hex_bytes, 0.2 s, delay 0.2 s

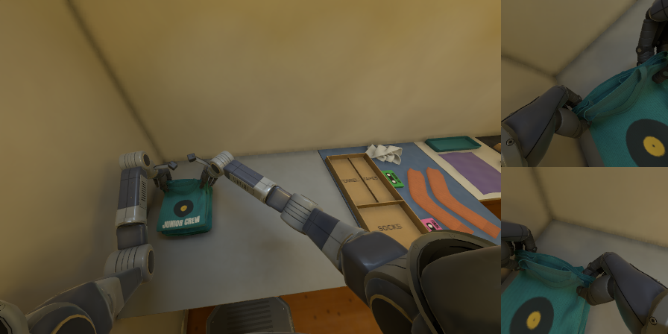R -221 629 434, -47 83 -31, -13 28 95, 5, tips 15 36 124, 21 56 125, 3 55 126, -13 50 122, -28 52 109. L -371 631 415, 0 96 -28, 12 -28 -95, 4, tips 16 -39 123, 21 -57 125, 4 -58 125, -13 -52 121, -27 -54 110. Base. Camera 741, 0 76 65, 100 0 0

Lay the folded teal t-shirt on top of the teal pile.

7D382B84F83D80A81DFFF8008008008008008008008008008008008008008008007FB7CD85A7AD7FC802FFF800800800800800800800800800800800800800800800800800800
